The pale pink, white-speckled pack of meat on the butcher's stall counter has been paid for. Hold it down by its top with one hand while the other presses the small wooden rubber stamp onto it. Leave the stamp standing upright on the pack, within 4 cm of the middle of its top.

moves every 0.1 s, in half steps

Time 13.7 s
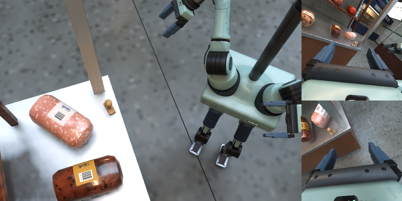C567 R514777446435573479489518598094e580785504 L598772347400507499496466594094e712770398

hold
R488502485500504500500
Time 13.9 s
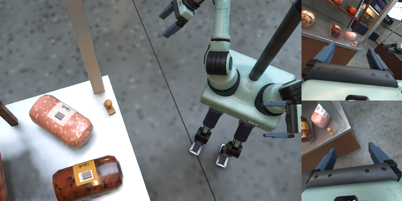C567 R514777446435573479489518598094e580785504 L598772347400507499496466594094e712770398

R474508461500508500500
R451512429502514501500
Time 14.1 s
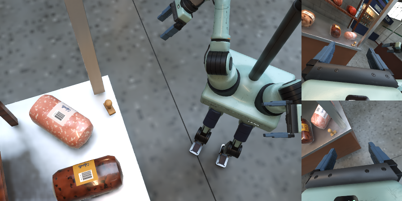C567 R511777442434573481492518598094e579783503 L598772347400507499496466594094e712770398

R435518404502518501500
R423520389501520503500
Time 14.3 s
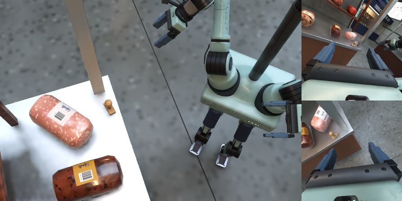C567 R505779433433573486498517599094e577777499 L598772347400507499496466594094e712770398

R418522385501520503500
R415520388501520504500
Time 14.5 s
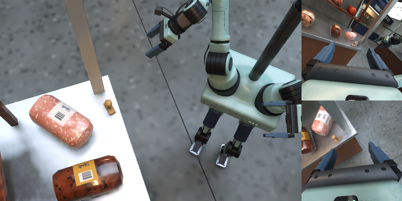C567 R498781423432573490504517599094e573769491 L598772347400507499496466594094e712770398

R412522390501520504500
R407522392501520504500
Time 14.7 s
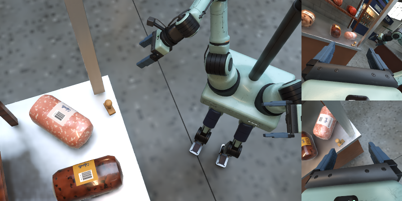C567 R490782414431572495510516598094e568762482 L598772347400507499496466594094e712770398

R405522393502518505500
R399522397504516508500
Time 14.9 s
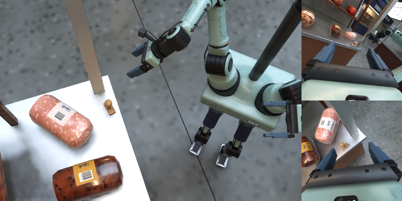C567 R482784404430571500515515598094e563757470 L598772347400507498496466594094e712770398

R397522401504514508500
R394522404503514510500
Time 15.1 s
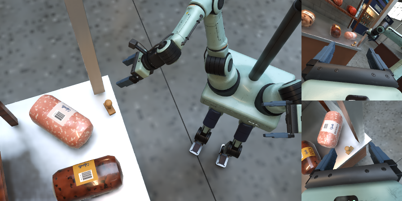C567 R473787396429570504519514597094e557754459 L598772347400507498496466594094e712770398

R391522407505512510500
R385524412507510511500
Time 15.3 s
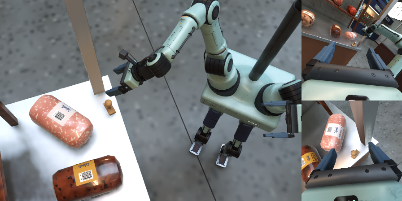C567 R463789388427568508522513597094e551753447 L598772347400507498496466594094e712770398

R381526417509506512500
R379528422510504512500
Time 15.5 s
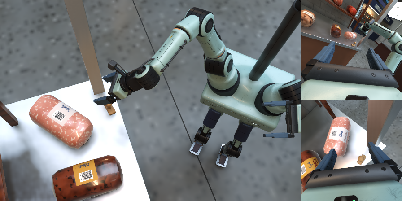C567 R453791380425565511524511596094e545755435 L598772347400507498496466594094e712770398

R377528428512502513500
R375530434512500515500
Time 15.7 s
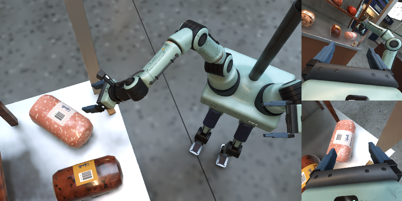C567 R442794374423562514525508597094e540759423 L598772347400507499496466594094e712770398

R371534440514498516500
R372542449516494514500
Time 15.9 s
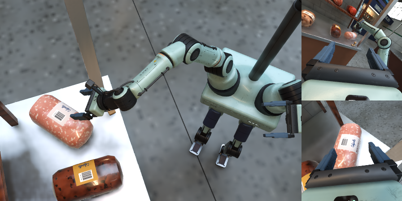C567 R431797369420558516524505597094e534765413 L598772347400507499496466594094e712770398

R376548460517494512500
R394552475511494510500
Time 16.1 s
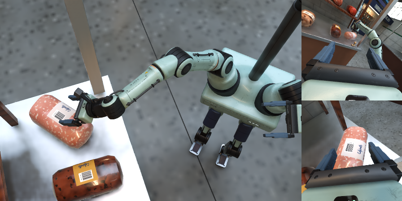C567 R420802366418555518522501598094e527774404 L598772347400507499496466594094e712770398

R422550487506496506500
R453536496
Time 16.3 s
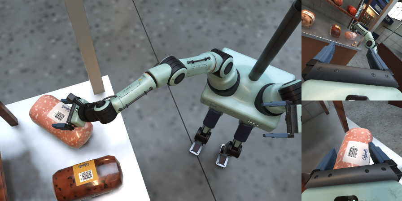C567 R414806365417553518521500598094e522783400 L597772347400507499496466594094e712770398

R477518498
hold
